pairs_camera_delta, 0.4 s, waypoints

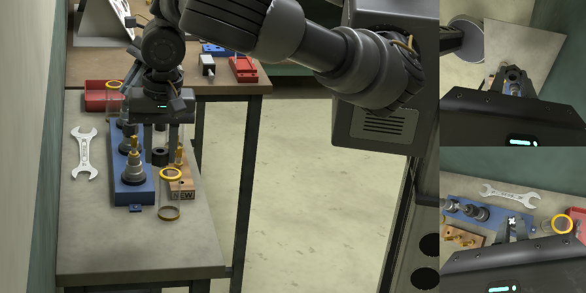R -210 -126 1582, -55 84 4, -59 -42 69, 13. L -105 15 1228, -7 87 48, -99 0 -14, 29. Base. Camera 786, 7 -87 -48

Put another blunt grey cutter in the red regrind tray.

R: position x=+3 y=-44 z=-22 rotation rx=+0.2 ry=+0.1 rz=-0.2 grip=-13 | L: position x=+0 y=+0 z=+0 grip=-29 | base forward=+0 left=+0 turn_left=+0.0
